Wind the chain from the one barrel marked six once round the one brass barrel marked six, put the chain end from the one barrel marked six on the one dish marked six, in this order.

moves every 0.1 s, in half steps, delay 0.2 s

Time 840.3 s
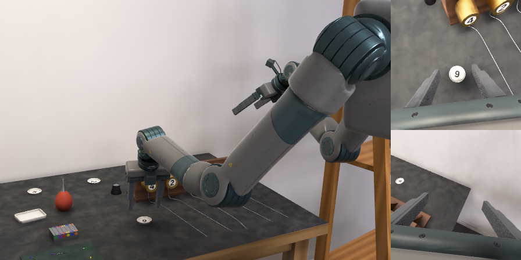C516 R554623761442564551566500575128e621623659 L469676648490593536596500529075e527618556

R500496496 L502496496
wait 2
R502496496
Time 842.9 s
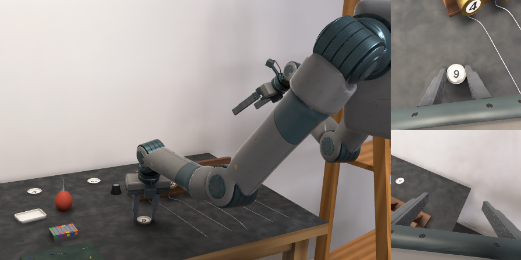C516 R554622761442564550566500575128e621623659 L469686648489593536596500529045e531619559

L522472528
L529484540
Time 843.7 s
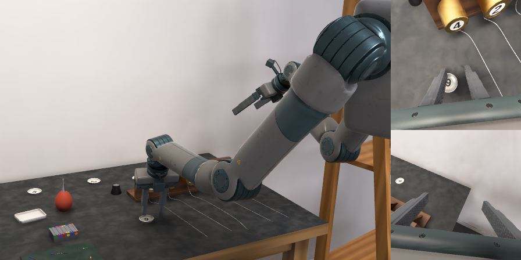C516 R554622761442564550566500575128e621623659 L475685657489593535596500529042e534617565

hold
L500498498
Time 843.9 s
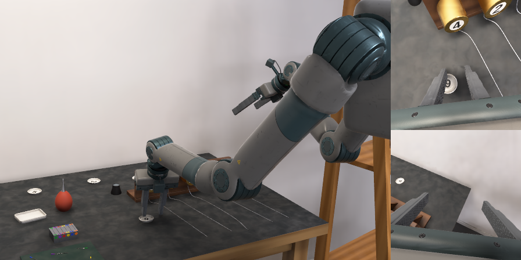C516 R554622761442564551566500575128e621623659 L475686657489593536596500529042e534617565

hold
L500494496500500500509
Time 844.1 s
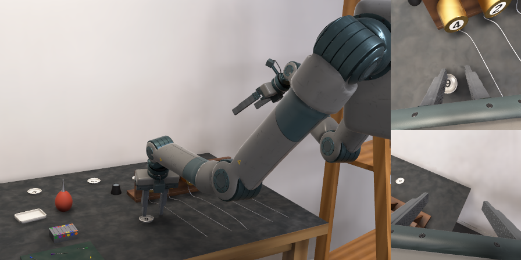C516 R554622761442564551566500575128e621623659 L475686657489593536596500529042e534617565

L496480492
L490472484500500500520
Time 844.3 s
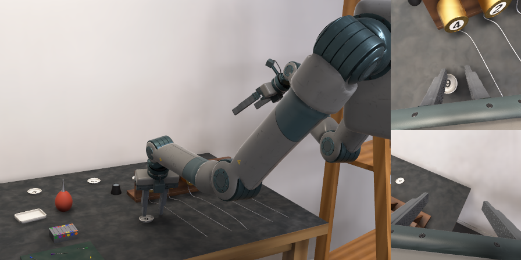C516 R554622761442564550566500575128e621623659 L475686657489593535596500529042e534617565

L478482472
L472502462
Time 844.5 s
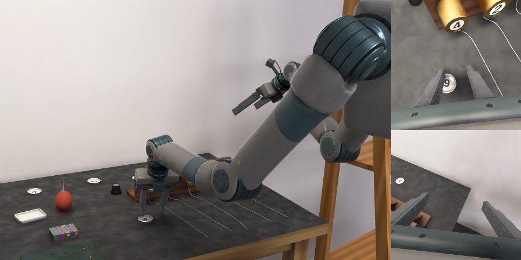C516 R554622761442564550566500575128e621623659 L474684657489593535596501529063e534617565

L476520468502500500500
L488524482
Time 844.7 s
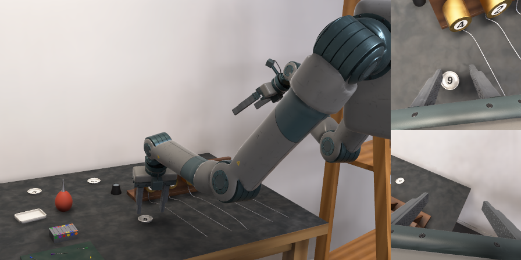C516 R554622761442564550566500575128e621623659 L473683654489593535596500529064e533618564

L498518492
L500508496500500500500
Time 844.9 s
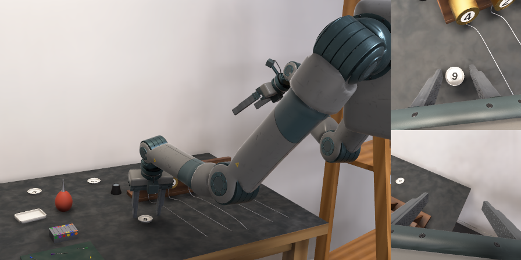C516 R554622760442564550566500575128e621623659 L470685652489593536596500529064e532618562

hold
hold
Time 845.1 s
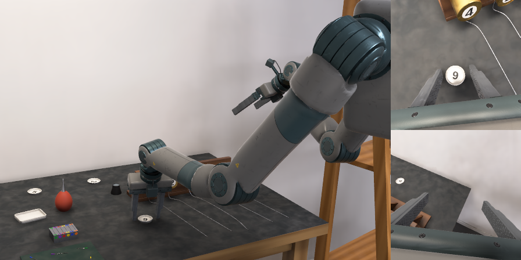C516 R554622761442564551566500575128e621623659 L470687651489593536596500529064e532618561

L502498498500500500478
hold
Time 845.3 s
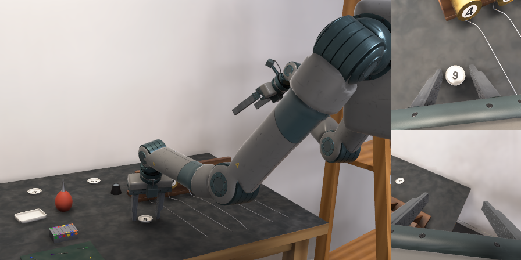C516 R554622761442564550566500575128e621623659 L470687651489593536596500529064e532618561

hold
hold
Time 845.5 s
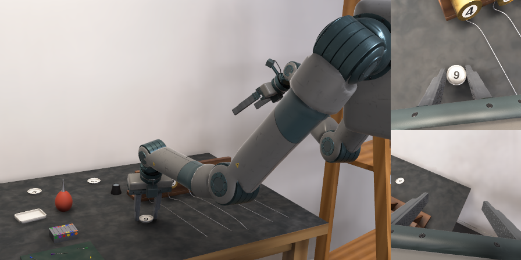C516 R554622761442564551566500575128e621623659 L470687651489593536596500529045e532618562

hold
L500498498500500500496
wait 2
L508496508
L516494520
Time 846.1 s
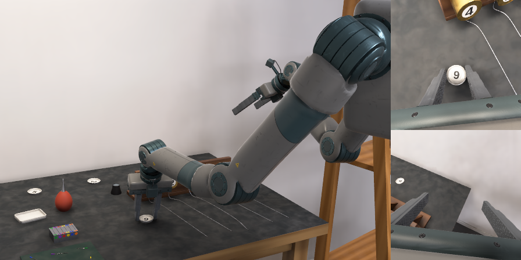C516 R554622761442564551566500575128e621623659 L470687651489593536596500529045e532618562

L520496528
L520496528
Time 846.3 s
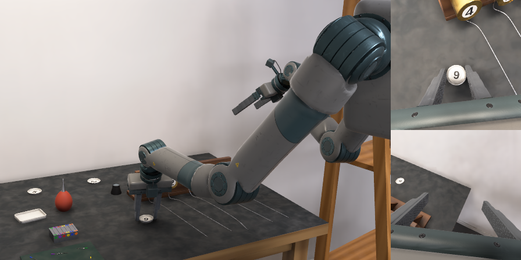C516 R554622761442564551566500575128e621623659 L470687652489593536596500529045e532618562

L516498522
L512498516
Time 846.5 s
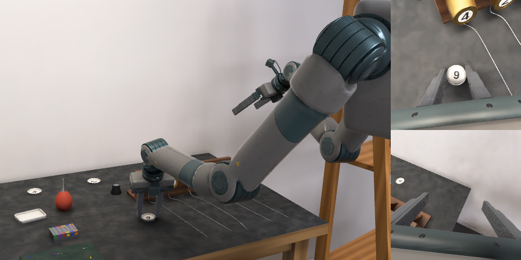C516 R554622761442564551566500575128e621623659 L472687654489593536596500529045e533618564

hold
hold
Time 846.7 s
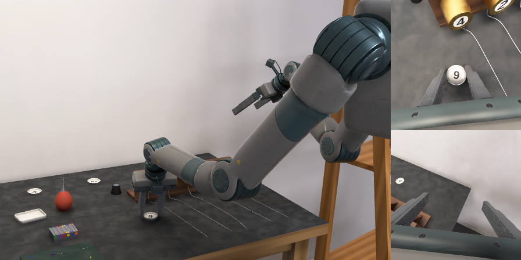C516 R554622761442564550566500575128e621623659 L473687657489593536596500529045e534617566

L502498498
hold
